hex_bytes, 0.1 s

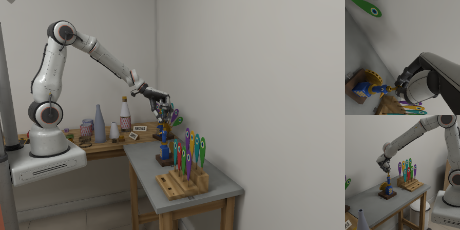R -48 326 1294, 24 86 -45, 92 -5 39, 0, tips 21 54 177, 34 73 179, 9 76 178, -15 61 79, -31 60 72. Base. Camera 578, 0 23 97, 100 0 0

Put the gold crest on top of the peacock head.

8018048037F57FD7FAFFF800800800800800800800800800800800800800800800800800800
